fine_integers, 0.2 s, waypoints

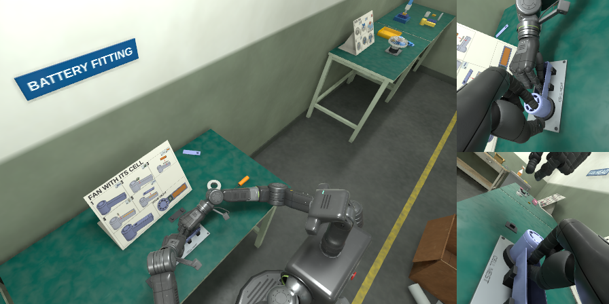R 511 238 46, 0 54 -84, -1 84 54, 0, tips 13 41 124, 17 50 125, 6 45 66, -10 42 59, -22 41 53. L 435 317 160, 0 0 -100, -58 82 0, 6, tips 14 -31 125, 15 -62 125, 7 -44 74, -10 -40 66, -21 -39 59. Base. Camera 94 526 1177, 42 -52 -74, -72 -69 8
51116,23794,4584,-135,30116,8900,0,1334,4072,12386,1678,4982,12515,594,4452,6630,-996,4201,5865,-2187,4081,5310,43536,31727,15953,9494,-29915,-13,644,1448,-3136,12476,1532,-6187,12539,655,-4373,7372,-966,-4014,6587,-2145,-3925,5923,0,0,0

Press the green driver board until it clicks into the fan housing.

51040,23776,4232,-129,30119,8895,21,1631,4906,12143,1931,3813,12060,595,4482,6517,-1010,4219,5844,-2156,4075,5290,43542,31724,15954,9517,-29893,-36,708,1455,-3124,12478,1515,-6255,12602,651,-4377,7387,-967,-4014,6598,-2125,-3927,5930,-7,-1,-1
